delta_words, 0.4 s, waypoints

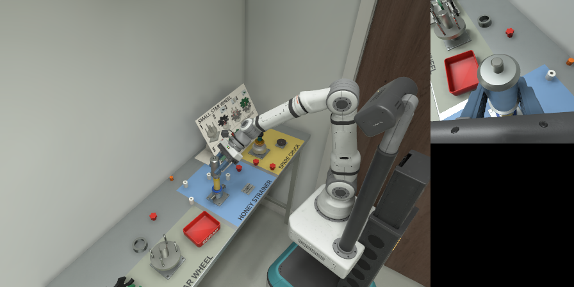R -55 869 864, -70 62 -36, -46 0 89, 39. Base. Camera 1912, -4 65 76, 100 6 0

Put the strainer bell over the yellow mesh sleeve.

R right 1 down 39 tipaway 0 close 10
